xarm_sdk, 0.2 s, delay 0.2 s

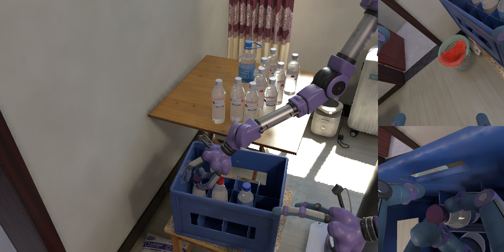R 790 -209 673, 67 -4 -74, -74 5 -67, 2, tips 0 -47 179, 19 1 171, 0 -26 113, -21 0 172. L 638 238 836, 66 -52 -54, -60 -80 2, 195, tips 0 110 179, 110 0 179, 0 -110 179, -110 0 179. Camera 1063 704 1674, -21 -77 -60, -95 30 -5
right.set_servo_cartesian([789.7, -208.5, 672.6, -138.0, 0.2, -94.0])
right.set_gripper_position(9)
right.move_thumb(0.0, -47.2, 178.9)
right.move_index(18.8, 0.7, 171.3)
right.move_middle(0.0, -25.6, 113.3)
right.move_ring(-21.1, -0.1, 172.2)
left.set_servo_cartesian([638.2, 237.6, 835.8, 177.4, -57.3, -34.9])
left.set_gripper_position(850)
left.move_thumb(0.0, 109.8, 178.8)
left.move_index(109.9, 0.0, 178.8)
left.move_middle(0.0, -109.9, 178.8)
left.move_ring(-109.9, 0.0, 178.8)

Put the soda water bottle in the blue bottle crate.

right.set_servo_cartesian([789.4, -208.6, 670.6, -138.2, 0.2, -94.0])
right.set_gripper_position(7)
right.move_index(25.8, -0.3, 170.2)
right.move_middle(0.0, -25.5, 114.1)
right.move_ring(-28.1, -0.6, 171.1)
left.set_servo_cartesian([638.1, 237.6, 835.9, 177.4, -57.3, -34.9])
